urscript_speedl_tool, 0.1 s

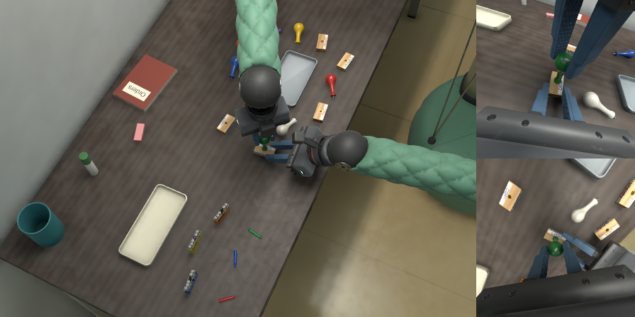R -28 1167 662, 0 100 0, 96 0 30, 27. L -6 1222 652, -78 55 31, 37 0 93, 24. Camera 2022, -7 88 46, 100 8 0

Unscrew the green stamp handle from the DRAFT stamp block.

speedl(in_tool([0.003, -0.004, -0.001, 0.01, 0.00, -1.98]), a=5) # right
rq_move(199) # right
speedl(in_tool([0.000, 0.000, 0.000, 0.00, 0.00, 0.00]), a=5) # left
rq_move(252) # left
